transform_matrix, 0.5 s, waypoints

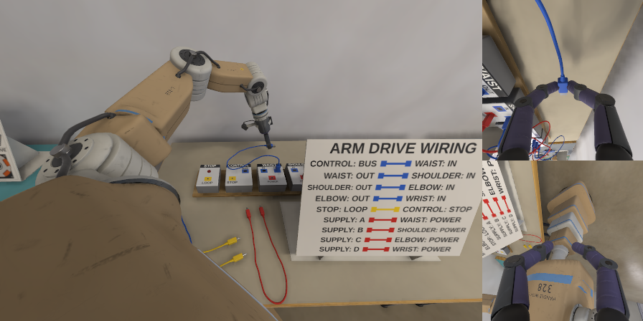R 315 -298 1094, -20 36 -91, -57 -80 -19, 28, tips 0 -23 146, 0 22 146. L 541 425 893, 27 -16 -95, 61 79 3, 10, tips 0 14 146, 0 -12 146. Base. Head 50 44. Camera 78 63 1340, 46 56 -69, 77 -64 0
right matrix: 0.798 -0.568 -0.201 0.315 -0.479 -0.801 0.360 -0.298 -0.366 -0.191 -0.911 1.094; gripper: 0.028; thumb: 0.000 -0.023 0.146; index: 0.000 0.022 0.146
left matrix: -0.746 0.609 0.269 0.541 0.588 0.792 -0.165 0.425 -0.313 0.035 -0.949 0.893; gripper: 0.010; thumb: 0.000 0.014 0.146; index: 0.000 -0.012 0.146
base: 0.000 0.000 0.000
head: 0.874 0.759

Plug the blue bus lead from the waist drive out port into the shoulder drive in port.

right matrix: 0.798 -0.568 -0.202 0.315 -0.479 -0.801 0.359 -0.298 -0.366 -0.190 -0.911 1.094
left matrix: -0.648 0.725 0.234 0.547 0.681 0.688 -0.249 0.405 -0.341 -0.002 -0.940 0.880; gripper: 0.000; thumb: 0.000 -0.002 0.139; index: 0.000 0.011 0.134
head: 0.871 0.760
